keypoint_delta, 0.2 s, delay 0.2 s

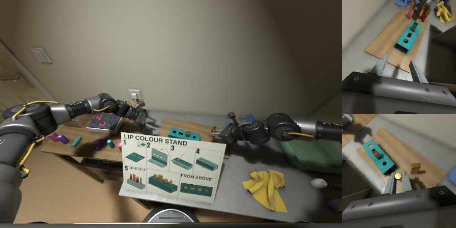R 240 534 372, -45 74 50, 74 0 67, 15. L -102 549 450, 77 64 2, 3 0 -100, 60. Base. Camera 1462, 0 72 70, 100 0 0

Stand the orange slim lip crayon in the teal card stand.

R426486525494501487482501486 L499501501 B500500500
